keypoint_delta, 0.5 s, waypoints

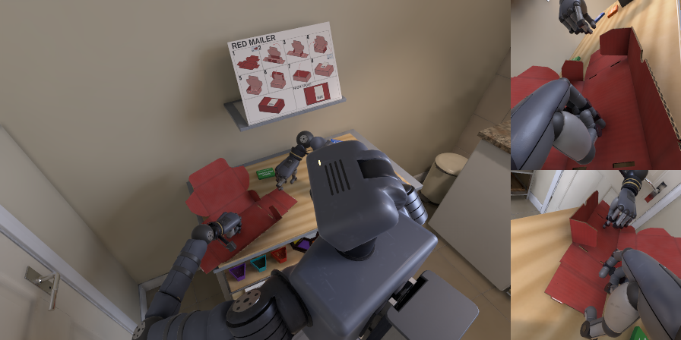R 76 865 800, -8 99 -7, -75 -10 -66, 30, tips 16 15 108, 16 78 108, 6 44 74, -10 40 66, -21 39 60. L -132 913 618, 15 96 23, -53 28 -80, 0, tips 21 -44 80, 18 -43 122, 6 -44 74, -10 -40 66, -22 -39 59. Base. Camera 940, -5 69 73, 100 7 0

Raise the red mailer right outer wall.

R498519501496500496504501503t500504499i500497499m500499500l500500500 L498512498499502495499502495t500500499i502507496m500500500r500500501l500500501 B500500500
